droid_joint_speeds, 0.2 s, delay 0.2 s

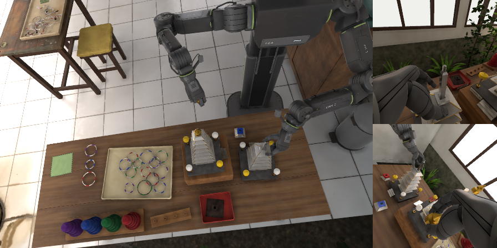R joints 126 107 -110 129 93 -71 -3, 372 -374 1172, 0 0 -100, 89 45 0, 18, tips 12 24 104, 19 54 105, 6 55 105, -9 36 47, -18 35 43. L joints 63 19 -78 95 31 -52 99, 552 -108 1051, 1 -64 -76, -100 -3 2, 29, tips 13 -11 104, 12 -68 105, 5 -36 62, -8 -34 55, -18 -33 48. Torso joints 845. Base. Camera 892 -304 2073, -41 -13 -90, -1 99 -14

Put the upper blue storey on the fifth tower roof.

[0.00, 0.00, 0.00, -0.01, 0.01, 0.00, -0.01, 0.96, 0.000, 0.000, 0.000, 0.000, 0.000, 0.000, 0.000, 0.000, 0.000, 0.000, 0.000, 0.000, 0.000, 0.000, 0.000, -0.26, 0.14, -0.11, 0.60, -0.45, -0.28, 0.37, 0.64, 0.000, 0.000, 0.000, 0.000, 0.000, 0.000, 0.000, 0.000, 0.000, 0.000, 0.000, 0.000, 0.000, 0.000, 0.000, -0.002, 0.000, 0.000, 0.00]
